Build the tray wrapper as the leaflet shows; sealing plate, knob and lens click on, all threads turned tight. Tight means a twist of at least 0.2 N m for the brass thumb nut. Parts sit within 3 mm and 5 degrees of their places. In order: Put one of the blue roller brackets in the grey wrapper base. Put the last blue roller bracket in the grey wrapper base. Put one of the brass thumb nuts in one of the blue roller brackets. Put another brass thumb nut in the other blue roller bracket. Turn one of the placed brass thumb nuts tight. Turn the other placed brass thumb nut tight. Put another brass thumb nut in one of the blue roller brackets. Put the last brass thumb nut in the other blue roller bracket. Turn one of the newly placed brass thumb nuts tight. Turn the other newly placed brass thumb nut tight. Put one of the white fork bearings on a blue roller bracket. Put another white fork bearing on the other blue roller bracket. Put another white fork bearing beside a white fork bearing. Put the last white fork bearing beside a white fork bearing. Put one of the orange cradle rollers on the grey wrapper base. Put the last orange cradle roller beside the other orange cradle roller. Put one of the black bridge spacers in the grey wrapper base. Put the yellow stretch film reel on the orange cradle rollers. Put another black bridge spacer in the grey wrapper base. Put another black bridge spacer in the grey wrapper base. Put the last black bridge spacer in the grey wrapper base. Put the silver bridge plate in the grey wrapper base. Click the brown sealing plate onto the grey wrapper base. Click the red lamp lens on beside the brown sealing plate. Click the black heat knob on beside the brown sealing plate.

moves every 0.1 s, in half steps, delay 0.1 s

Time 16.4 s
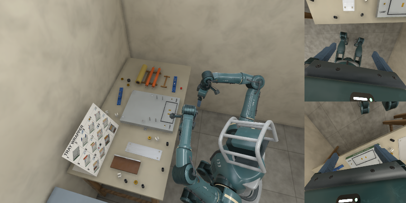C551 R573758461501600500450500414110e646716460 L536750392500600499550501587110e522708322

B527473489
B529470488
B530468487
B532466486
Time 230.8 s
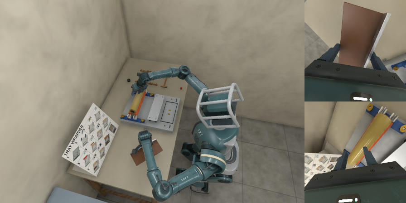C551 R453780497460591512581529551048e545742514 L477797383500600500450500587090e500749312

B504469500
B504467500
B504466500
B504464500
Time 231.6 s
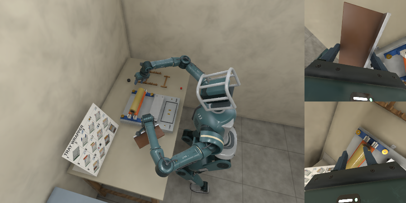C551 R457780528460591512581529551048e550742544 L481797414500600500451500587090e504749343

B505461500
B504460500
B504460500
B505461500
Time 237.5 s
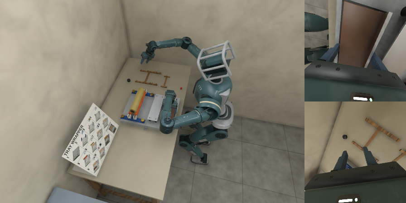C551 R467780586460591512581529551048e559743602 L520820478500600499404500527090e509754405

hold
L500514500
L500502500500500500510e500492502
L500500500500500500509
L500498500
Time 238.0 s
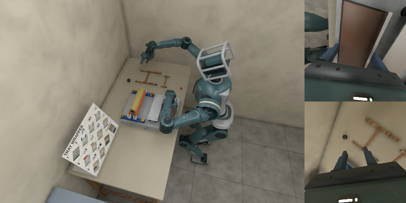C551 R466780586460591512581529551048e559742602 L520820478500600499404501526099e509753405

hold
L500498500
L500494500
L500488500
L500472500
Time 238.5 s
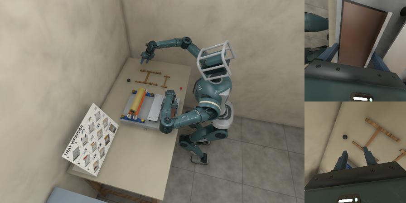C551 R466780586460591512581529551048e559742602 L520819478500600499404500527099e509752405

L502454502500500500460
L504442507502502498460
L507440517505504495460
L518452541509508494460
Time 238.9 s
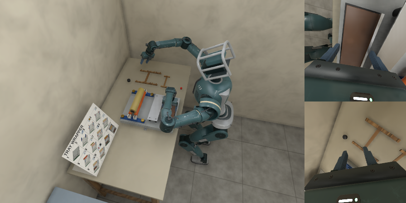C551 R466780586460591512581529551048e559742602 L520809479501600500404501527082e511747405

L531472565511512494460
L540492588513514491466e476490574
L544506599515514491500e474500585
L545514603515514491500e477508588
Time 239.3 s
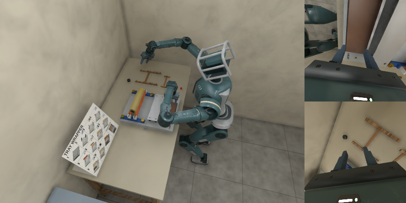C551 R466780586460591512581529551048e559742602 L527804494507600507407503536046e506745419

L545520603517514491500e481518589
L545524603517516491500e484524587
L545526603519516492500e491526587
L547528603519514492500
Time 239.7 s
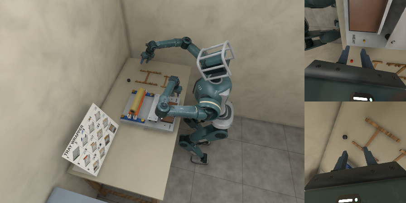C551 R466780586460591512581529551048e559742602 L538809518515597519412505548034e503750438

L544530601519514492500
L544530599519514492500
L542528598519514494500
L537524586515512495500
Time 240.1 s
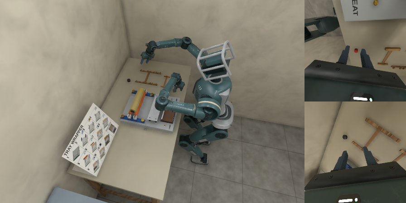C551 R466780586460591512581529551048e559742602 L546814537522593528417503556034e504758456

L530518570514508497500
L519512545510506498500
L509506525506502499500
L504504511
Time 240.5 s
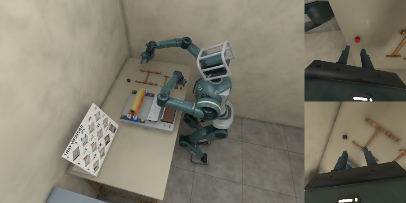C551 R466780586460591512581529551048e559742602 L552818550526590534421500561034e506762464

L501502504502500500500
hold
hold
hold
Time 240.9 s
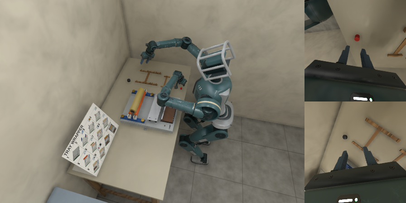C551 R466780586460591512581529551048e559742602 L552818551527590534421500561034e506762464

R492500500502498502500 L498522498
R482502500505494503500 L495542497498500500500
R467512498507488505500 L495550497
R455524499510482508500 L498546498500500500475
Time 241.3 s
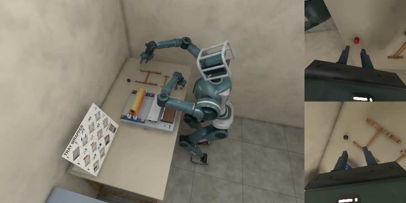C551 R462781586458590513578529555048e557743601 L552825550527590534421500561034e506766464

R446540496514478511500 L500534500
R442550497519474513500 L500520500
R444558497521474512500
R447562500521474514500
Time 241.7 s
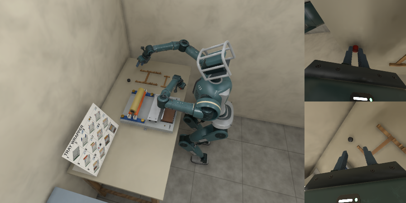C551 R451791585448584515564526572048e551749597 L552829551527590534421500561017e506768464

R449564500521474514500
R451562499523474512500
R451562497525476511500 L500498500
R451562497523478514500 L500490498
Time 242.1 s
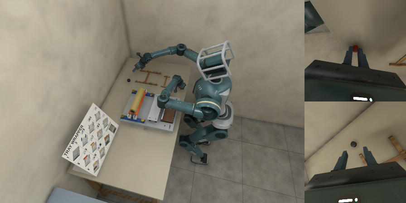C551 R441803585439577517549519585048e547757593 L552829551527590534421500561017e506768464

R449560498523478514500 L499472494500504500500
R447554498525478511500 L495458485498506500500
R451542497522482510500 L482452461498512502500
R457530498518486509500 L473454436498516502500
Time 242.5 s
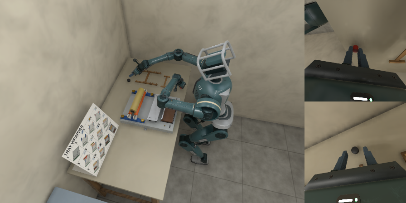C551 R430815584430568519532507594048e541766586 L551823548527591533423500564017e504764460

R469516500511492506500 L465460415498518502500
R482508500507496503500 L463468405498520500500e486482409
Re494502489 L460474400498522500500
R498500500 L460476398498522500500
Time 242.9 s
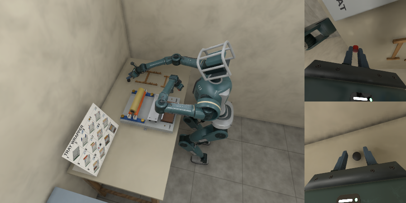C551 R424818584426565520527500596048e539770580 L542814527531591528434500575017e501761441

L460480398498522500500
L460488398496522501500
L457488396498522500500
L457490396498522500500
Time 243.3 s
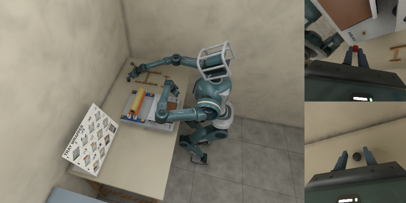C551 R424818584426564520527500596048e538769580 L533810505534591522447500585017e503761419

L457492396498522500500
L457494396498522500500
L459494394498522498500
L457496394498522498500e543500420
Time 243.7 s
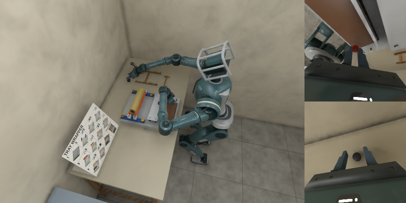C551 R424818584426564520527500596048e538769580 L525808483537591516461500592017e511763400

L457500396500522498500
L457502396500522498500
L457506396500522498500
L458508398500520498500
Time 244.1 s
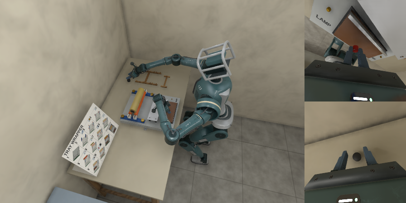C551 R424818584426564520527500596048e538769580 L517808464540591511474500597017e521764386

L464510411500518498500
L472510428498516498500
L481508453498510498500
L489504474
